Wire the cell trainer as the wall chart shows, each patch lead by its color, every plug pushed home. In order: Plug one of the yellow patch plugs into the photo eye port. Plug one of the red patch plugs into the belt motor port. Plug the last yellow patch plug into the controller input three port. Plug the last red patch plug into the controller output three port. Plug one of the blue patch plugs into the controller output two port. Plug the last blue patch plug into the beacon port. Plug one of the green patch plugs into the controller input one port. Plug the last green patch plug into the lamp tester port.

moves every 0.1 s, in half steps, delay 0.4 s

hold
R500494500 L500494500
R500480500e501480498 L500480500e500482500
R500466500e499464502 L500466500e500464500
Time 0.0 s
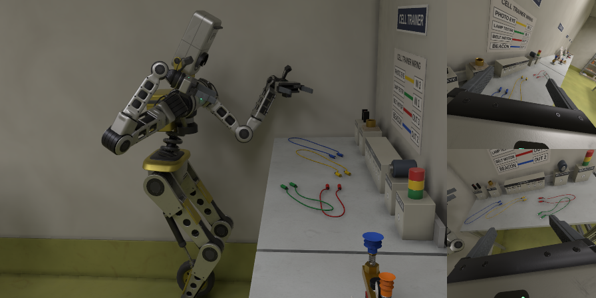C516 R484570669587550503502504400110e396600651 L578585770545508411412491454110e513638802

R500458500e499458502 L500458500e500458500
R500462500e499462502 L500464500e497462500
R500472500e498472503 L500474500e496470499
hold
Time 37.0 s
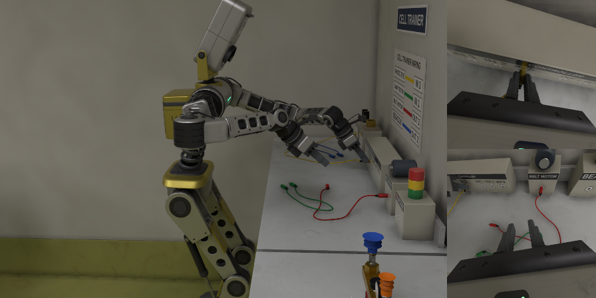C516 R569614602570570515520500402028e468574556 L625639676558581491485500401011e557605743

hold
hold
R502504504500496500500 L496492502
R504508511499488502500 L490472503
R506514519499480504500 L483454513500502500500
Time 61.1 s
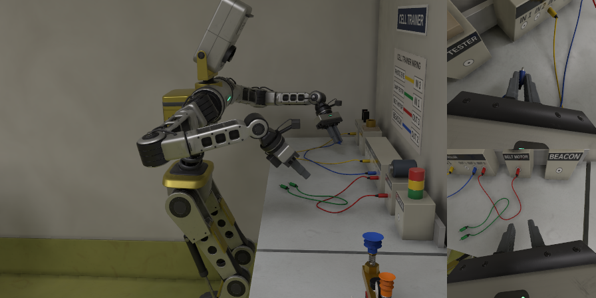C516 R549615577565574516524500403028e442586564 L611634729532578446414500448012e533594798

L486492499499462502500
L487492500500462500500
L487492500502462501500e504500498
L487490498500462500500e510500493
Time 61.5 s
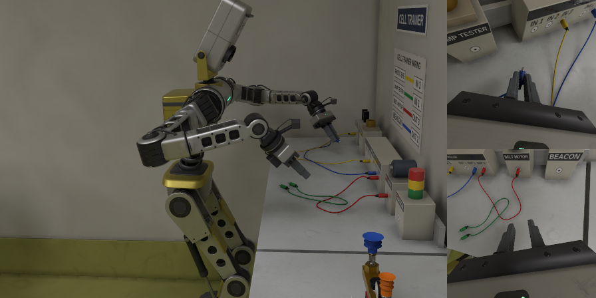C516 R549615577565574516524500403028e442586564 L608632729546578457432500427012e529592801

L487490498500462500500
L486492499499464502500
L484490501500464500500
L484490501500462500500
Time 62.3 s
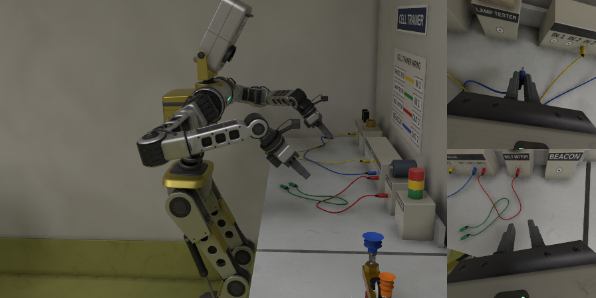C516 R549615577565574516524500403028e442586564 L602628729562578488481500402012e532594798

L483492500502464501500
L483490500502462501500e534496468
L483490500500462500500e534482471
L483492500500464500500e531484471
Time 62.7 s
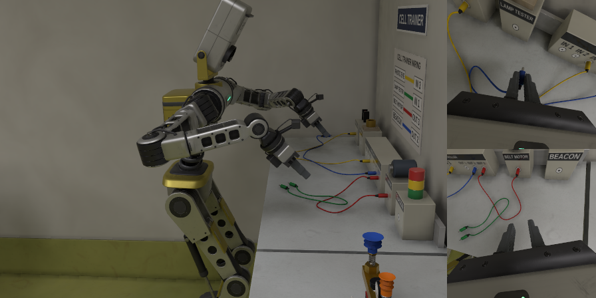C516 R549615577565574516524500403028e442586564 L598626729563578505509499400012e537597793

L483494500500468500500e527486470
L487494500500474500500e521486478
L490494500499482502500e514488485
hold
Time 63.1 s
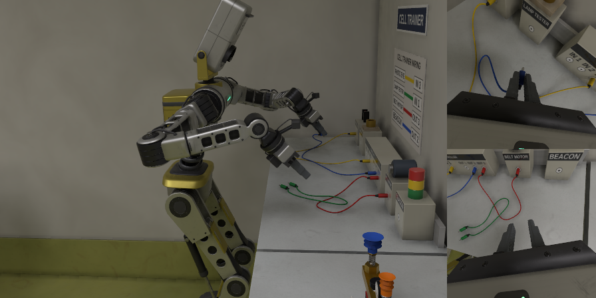C516 R549615577565574516524500403028e442586564 L594624729559578523537500407012e544596786

hold
L500502500500500500500
hold
L500500500
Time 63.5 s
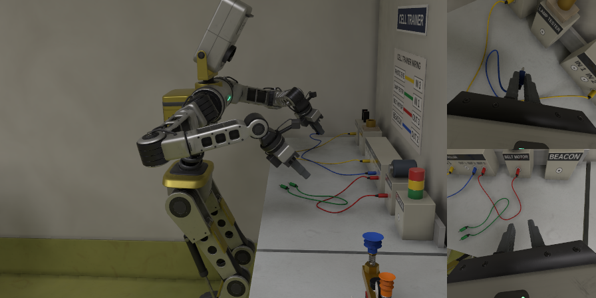C516 R549615577565574516524500403028e442586564 L592622729554578532552500415012e549594781

B500500497
B500500490
B500500481
B500500473
R498500499 L501500498 B500500465
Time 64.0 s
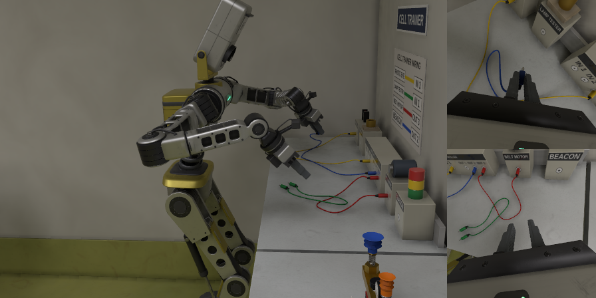C516 R549615577565574516524500403028e442586564 L592623729554578532552500415012e549594781

B500500457
B500500450
B500500444
R498500499 L498500499 B500500438
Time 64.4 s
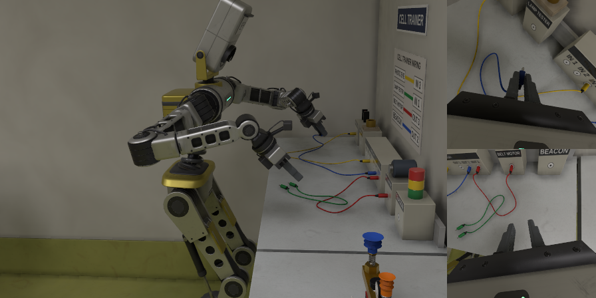C516 R542615572566574512517500402028e436586566 L594623721556578529546500411012e553594777

B500500432
B500500428
L501500498 B500500424
B500500421
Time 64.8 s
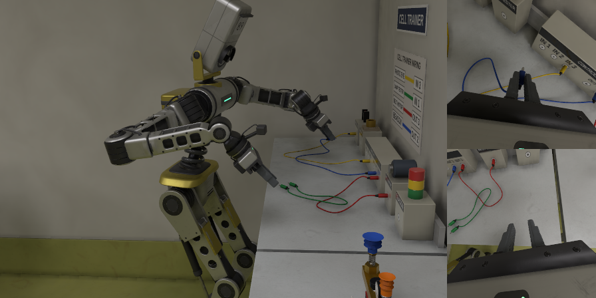C516 R522615561567574501502500400028e418586572 L598623701559578520532500405012e565594763

B500500419
B500500418
B500500418
B500500418
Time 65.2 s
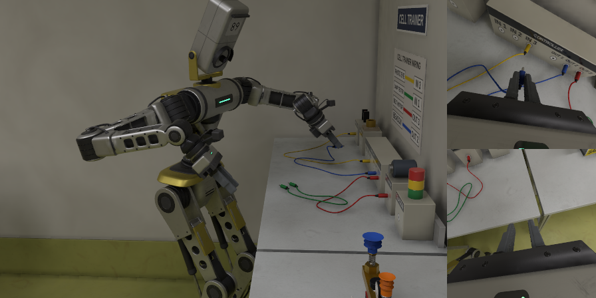C516 R493615553565574486479500402028e394586585 L597623671562578506510500401012e579594740

B500500419
B500500422
B500500425
B500500429
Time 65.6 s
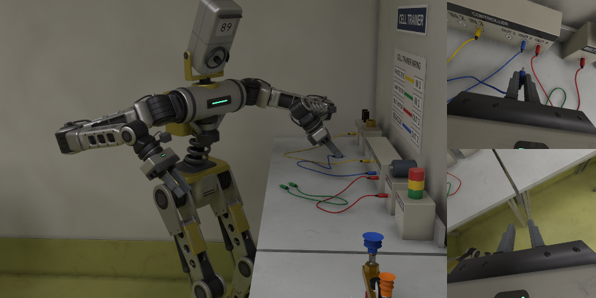C516 R459615551560574471456500410028e371586607 L589623640562578491485500401012e589594711

B500500433
B500500439
B500500445
B500500452
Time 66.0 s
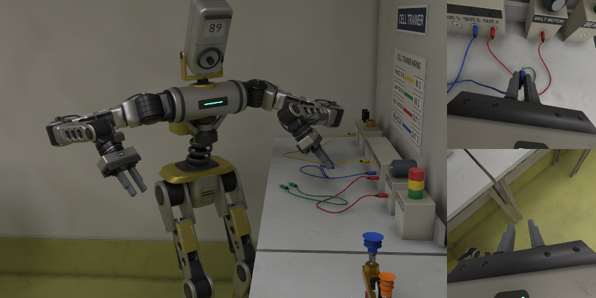C516 R427615557552574457436500423028e355586632 L575623613558578476463500407012e591594682

L500500503 B500500459
B500500467
R503500500 B500500475
B500500483
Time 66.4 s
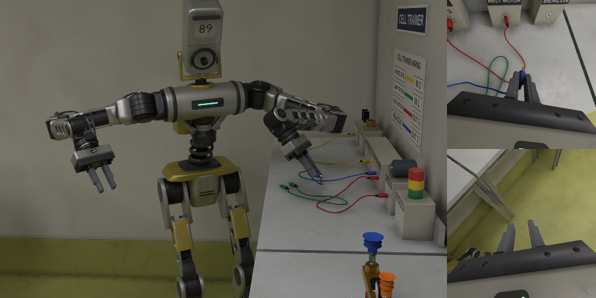C516 R404615566543574449423500436028e347586655 L560623595553578466447500415012e588594659

L502500501 B500500491
R501500498
hold
hold
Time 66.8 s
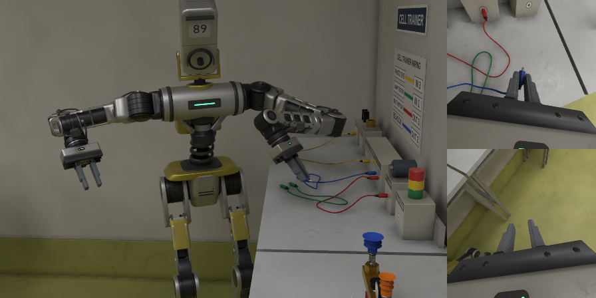C516 R393615573538574445418500443028e344586667 L551623587549578462439500421012e584594647

hold
L515506486497494500500e504488501
L533512469495486504500e508482503
L548518451492480507500e510472503
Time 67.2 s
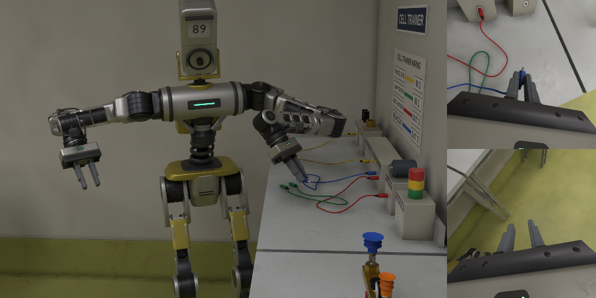C516 R393615573538574445417500444028e343586669 L550623587549578461438500421012e584594645

L558522441490476507500e506462495
L565522436488474506500e502478494
L568522436486472505500e493498490
L567524433486472505500
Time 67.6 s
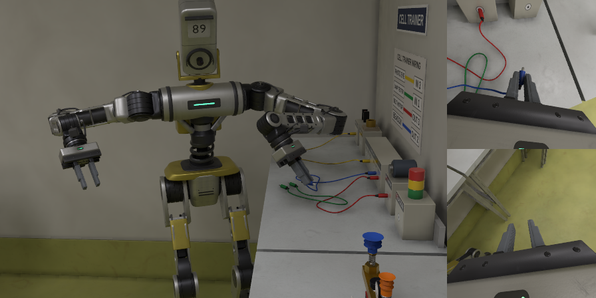C516 R393615573538574445417500444028e343586669 L555625582550578463444497417012e584592645

L567526433486474505500
L567526443488476503500
L567524453487476500500
L565524463489480502500
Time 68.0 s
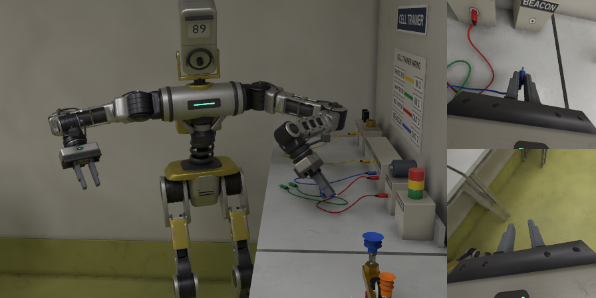C516 R393615573538574445417500444028e343586669 L569630568554577467462487408012e584587644

L561524475492484501500
L551520485494490501500
L536514492496494499500
L520506497
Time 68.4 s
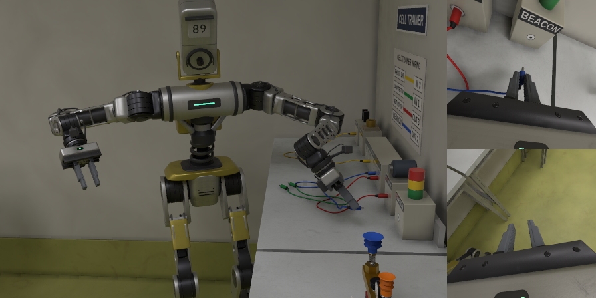C516 R393615573538574445417500444028e343586669 L584635557558576471480478404012e580590639

L506502499
hold
hold
L508500493
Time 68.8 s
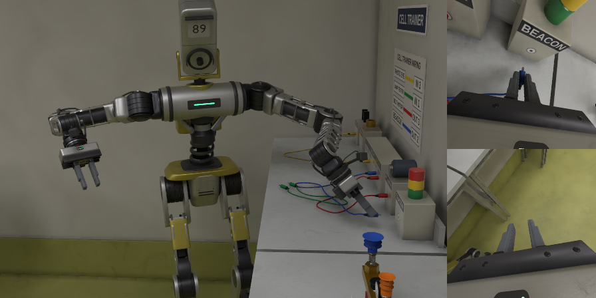C516 R393615573538574445417500444028e343586669 L593639554560575472487474404012e579591639

L516500485
L520500483500502500500
L521500485
L522500491
L521500495498500499500
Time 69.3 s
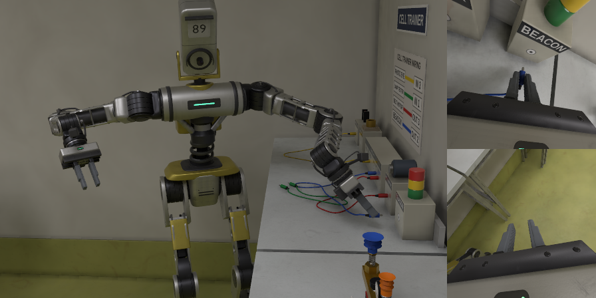C516 R392615573538574445417500444028e343586669 L594639553560575472487474404012e579591638

L520500497
L520500497
L517500497
L515500496
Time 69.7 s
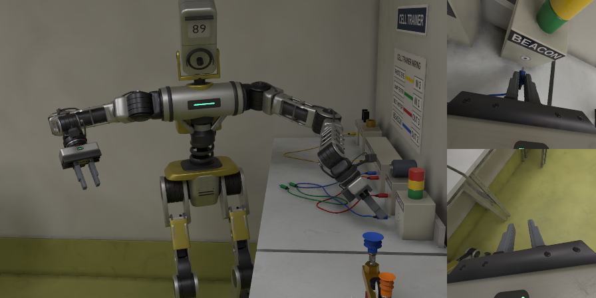C516 R392615573538574445417500444028e343586669 L599639550560575471486474404012e578591637

L517500497
L517500497
L520500497
L521500498
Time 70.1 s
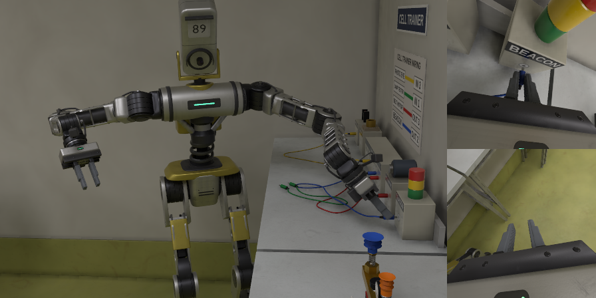C516 R393615573538574445417500444028e343586669 L603639549560575471486474404012e578591637

L520500497
L514500498
L503500500
L496500502
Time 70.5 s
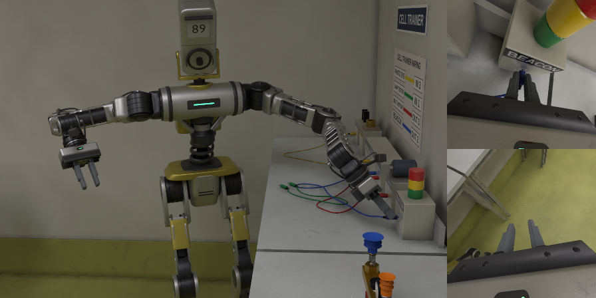C516 R392615573538574445417500444028e343586669 L605639549559575471486474404012e577591636

hold
L496500502
hold
hold
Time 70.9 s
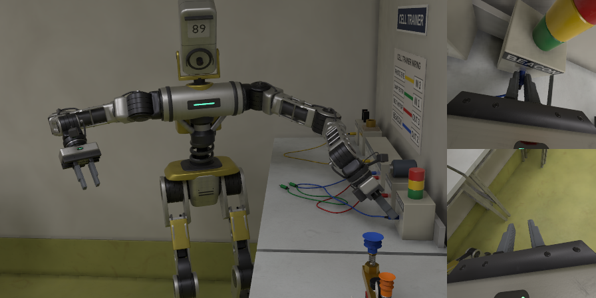C516 R392615573538574445417500444028e343586669 L606639549559575471486474404012e577590636

L496500502502500501516
hold
hold
hold
L496488499
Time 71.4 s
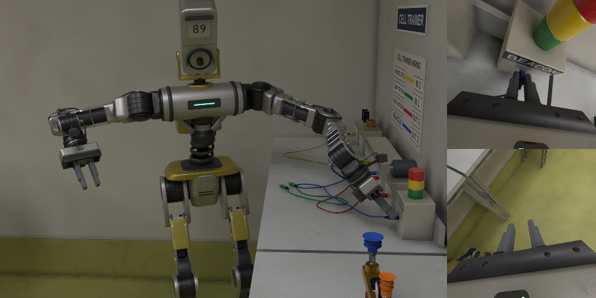C516 R393615573538574445417500444028e343586669 L606639549560574471486474405012e578591637

L489466502
L478450509501506498500
L469448519502518497500
L465458527504528498500
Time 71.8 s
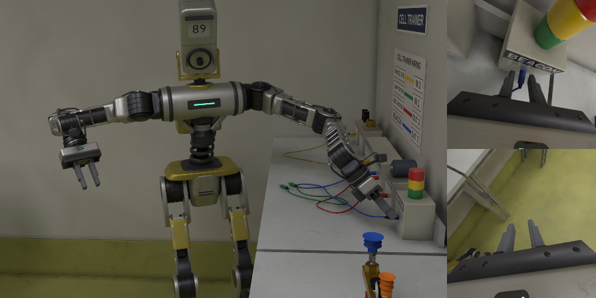C516 R393615573538574445417500444028e343586669 L605639549560575471486474404028e578591637

L466474532505532496500
L468486533505536496500
L468492536505536496500
L469490535504536495500
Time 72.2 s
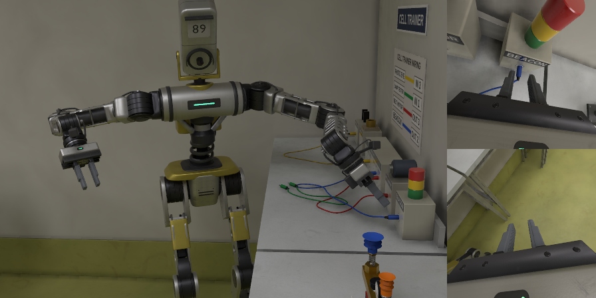C516 R392615573538574445417500444028e343586669 L600629552558574466477475406028e581587640

L467490535505538494500
L467490535505538494500
L467490535504536495500
L467488535504536495500e520480547
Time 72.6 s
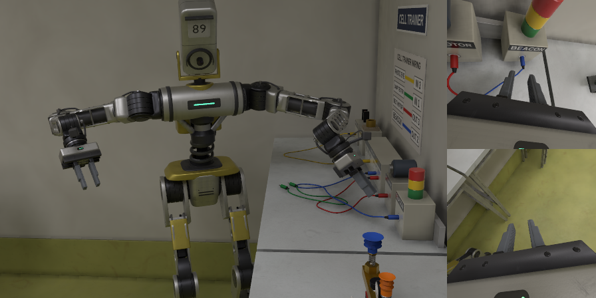C516 R393615573538574445417500444028e343586669 L593625559550574455452480414028e589586651

L467488535504536495500
L467488535502536494500
L467488535502536494500
L467488535502538494500
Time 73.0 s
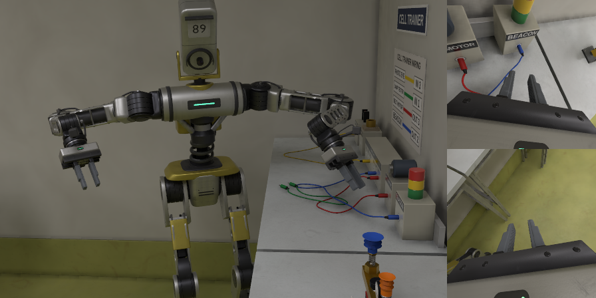C516 R393615573538574445417500444028e343586669 L585623567539573444430485431028e595584662

L467488535500538493500
L465490537500536493500
L465490537499536494500
L465488537499538494500
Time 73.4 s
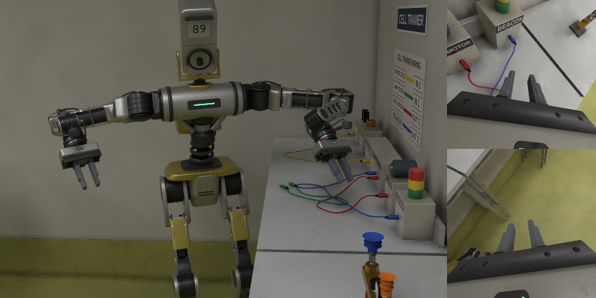C516 R393615573538574445417500444028e343586669 L578620575526573436413490452028e598580672

L465488537499538494500
L465488537498536493500
L465490537498534493500
L472492531498530496500
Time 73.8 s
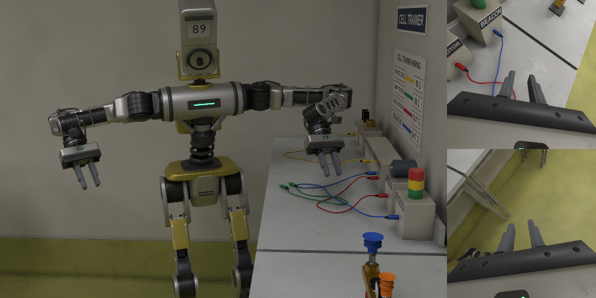C516 R392615573538574445417500444028e343586669 L570618583511571431402494479028e600578683

L481494523498522499500
L488496513498514499500
L494498505
hold
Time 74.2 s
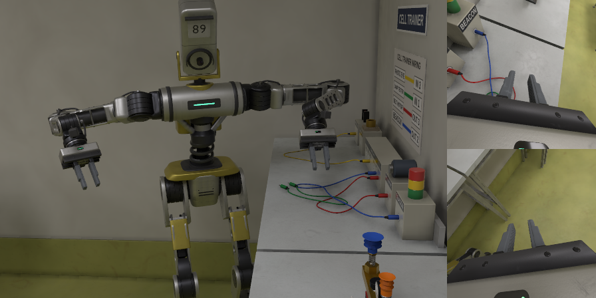C516 R392615573538574445417500444028e343586669 L563615591496570429400499505028e600575693

hold
hold
B500500503
B500500509
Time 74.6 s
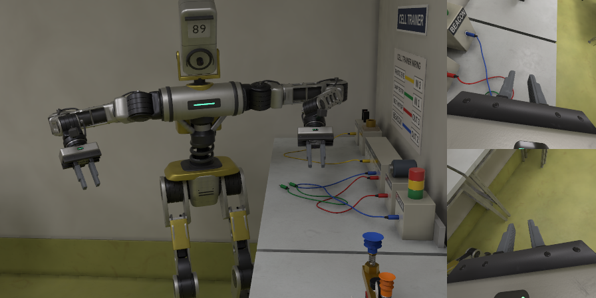C516 R392615573538574445417500444028e343586669 L561614593490569429401500514028e599574697

B500500516
B500500522
L502500501 B500500527
R501500498 B500500533
B500500540
B500500546
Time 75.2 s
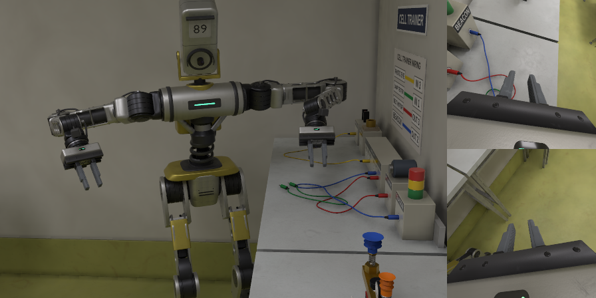C516 R395615571539574446419500442028e344586666 L563614596492569428401500511028e599574700

R502500501 B500500550
B500500555
B500500560
L502500501 B500500565
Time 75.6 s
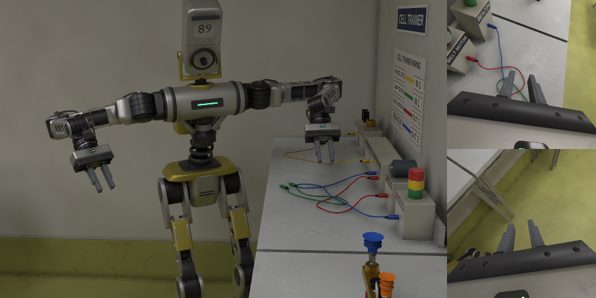C516 R407615565544574450425500434028e347586653 L572614606499569428400500501028e597574713

B500500568
R501500498 B500500572
B500500575
B500500578
